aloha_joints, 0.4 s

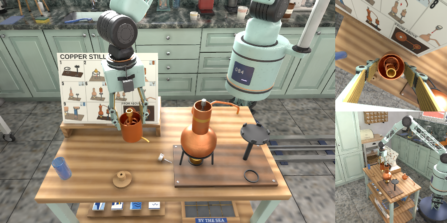R joints 3 48 91 0 40 -71, 892 -43 171, 2 -1 -100, -93 36 -2, 82. Torso joints 151. Base. Camera 1178 471 702, -52 -55 -65, -73 69 0
[0.048, 0.846, 1.584, -0.007, 0.696, -1.241, 0.47, 0.151, 0.000, 0.000, 0.000]

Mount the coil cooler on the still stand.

[0.013, 0.703, 1.700, -0.008, 0.736, -1.021, 0.41, 0.151, 0.000, 0.000, 0.000]
